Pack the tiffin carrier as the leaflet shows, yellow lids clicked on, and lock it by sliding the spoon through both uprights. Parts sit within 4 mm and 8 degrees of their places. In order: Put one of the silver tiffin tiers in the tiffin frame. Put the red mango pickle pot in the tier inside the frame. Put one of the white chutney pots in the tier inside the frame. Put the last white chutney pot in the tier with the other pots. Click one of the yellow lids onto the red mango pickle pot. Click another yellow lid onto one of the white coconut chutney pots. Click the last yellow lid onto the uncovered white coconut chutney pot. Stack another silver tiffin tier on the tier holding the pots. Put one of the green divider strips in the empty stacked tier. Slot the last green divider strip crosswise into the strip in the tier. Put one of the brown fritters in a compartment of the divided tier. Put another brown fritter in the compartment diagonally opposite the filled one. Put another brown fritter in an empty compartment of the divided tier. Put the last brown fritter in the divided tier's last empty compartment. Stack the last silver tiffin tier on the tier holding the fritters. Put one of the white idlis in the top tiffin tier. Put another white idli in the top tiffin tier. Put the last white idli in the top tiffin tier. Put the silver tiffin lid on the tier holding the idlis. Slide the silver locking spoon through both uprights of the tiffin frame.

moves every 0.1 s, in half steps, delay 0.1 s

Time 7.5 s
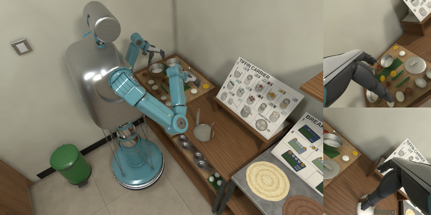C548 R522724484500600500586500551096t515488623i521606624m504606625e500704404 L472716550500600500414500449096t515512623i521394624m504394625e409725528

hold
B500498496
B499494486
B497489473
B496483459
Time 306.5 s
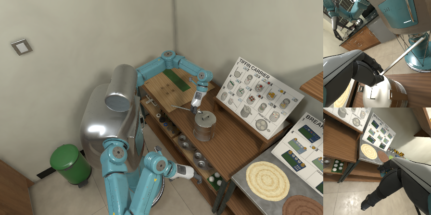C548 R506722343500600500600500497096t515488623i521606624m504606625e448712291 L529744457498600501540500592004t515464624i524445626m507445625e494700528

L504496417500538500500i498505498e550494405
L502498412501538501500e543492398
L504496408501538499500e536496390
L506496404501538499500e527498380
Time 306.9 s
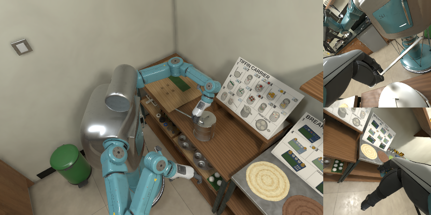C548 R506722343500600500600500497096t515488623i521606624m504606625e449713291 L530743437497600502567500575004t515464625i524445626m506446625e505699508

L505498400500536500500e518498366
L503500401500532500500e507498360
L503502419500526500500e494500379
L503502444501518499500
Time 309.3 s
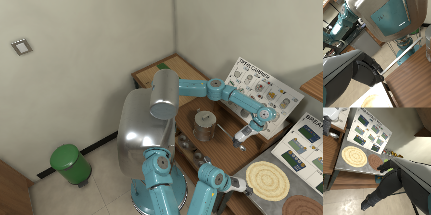C548 R553722329500600500600500496096t515488623i521606624m504606625e496712277 L579743397499600503586500550004t515464625i524445626m506446625e555699454

hold
hold
hold
L500522500
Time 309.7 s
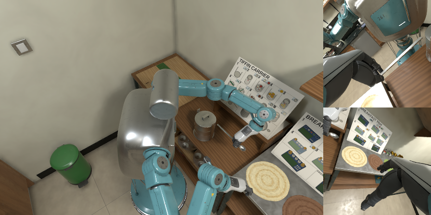C548 R553722329500600500600500496096t515488623i521606624m504606625e496712277 L579743397499600503586500550004t515464625i524445626m506446625e554699454

L499544501
L499552501
L501544501
L500526500
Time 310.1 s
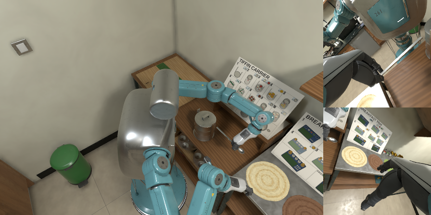C548 R553722329500600500600500496096t515488623i521606624m504606625e496712277 L579752397498600503586500550004t515464625i524445626m506446625e555703455

hold
L500500500
hold
L499500501500502500500
L492500509499504501500
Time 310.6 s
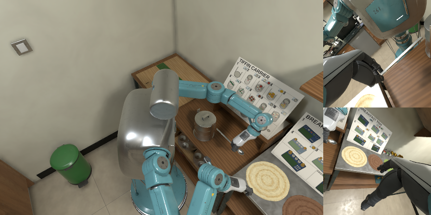C548 R553722329500600500600500496096t515488623i521606624m504606625e496712277 L579754397499600503586500550004t515464625i524445626m506446625e555705455

L486500520497504500500
L484500525497504500500
L486500523497504500500
L491500514500504500500
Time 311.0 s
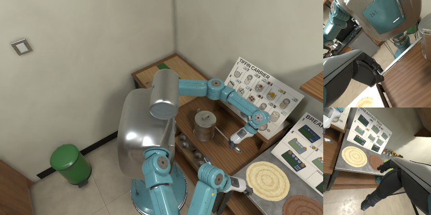C548 R553722329500600500600500496096t515488623i521606624m504606625e496712277 L576754401499600501588500548004t515464625i524445626m506446625e556705462

L497500505500502500500
hold
L500500500
hold
hold
